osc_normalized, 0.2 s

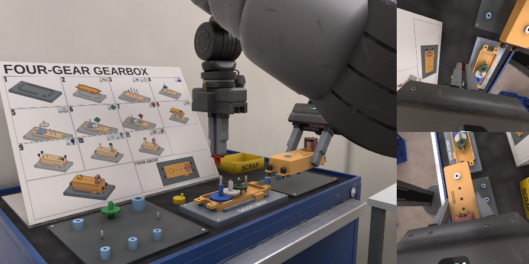R 496 32 69, -22 53 -82, 92 39 0, 53. L 525 212 95, -1 0 -100, -92 -39 1, 7. Camera -103 466 229, 94 -32 -15, -32 -95 0

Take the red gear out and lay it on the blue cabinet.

[0.000, 0.000, 0.000, 0.000, 0.000, 0.000, 0.20, 0.037, 0.019, -0.172, 0.000, 0.000, 0.000, 0.99]
